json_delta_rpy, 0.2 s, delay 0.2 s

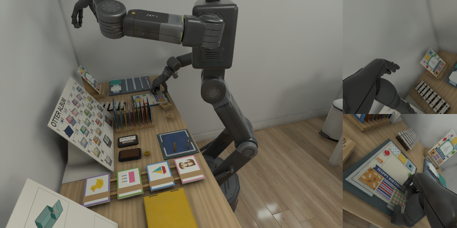R 296 -190 805, 5 -11 -99, 93 37 0, 20, tips 17 22 107, 17 70 108, 6 45 65, -10 42 58, -21 41 53. L 562 -6 1268, 1 -5 -100, -100 6 -1, 96, tips 15 12 123, 21 -106 124, 4 -106 125, -13 -107 122, -28 -104 102. Base. Camera 30 986 1419, 14 -83 -54, -99 -13 -5

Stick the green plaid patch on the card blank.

{"right": {"grip": 0.19, "thumb": {"thumb_x": 0.1, "thumb_y": -2.7, "thumb_z": 1.2}, "index": {"index_x": -0.2, "index_y": 2.5, "index_z": 1.4}}}
